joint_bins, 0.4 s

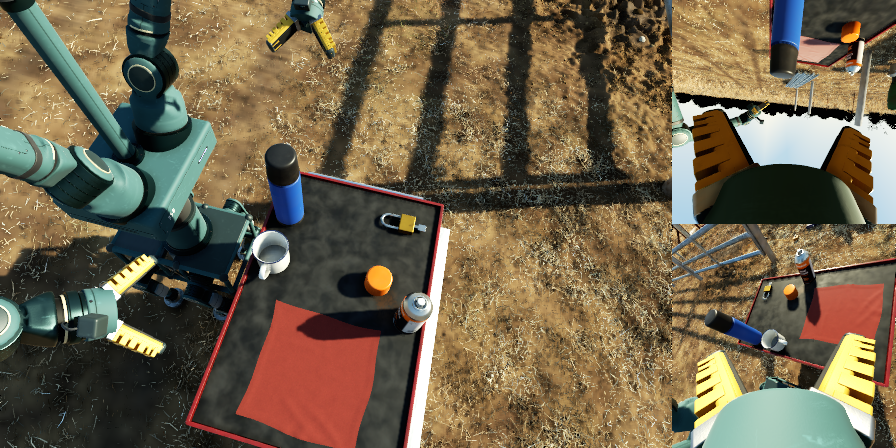R joints 35 -4 -6 98 42 70 107, 448 -426 349, 63 52 -57, 39 -85 -35, 87. L joints 8 9 3 97 44 78 75, 499 142 369, 7 -89 -44, 100 6 4, 87. Torso joints 150. Camera 738 -527 936, -10 46 -88, 97 25 2

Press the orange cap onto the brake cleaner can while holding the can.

120 157 135 132 160 97 87 254 116 165 132 108 131 92 135 254 128
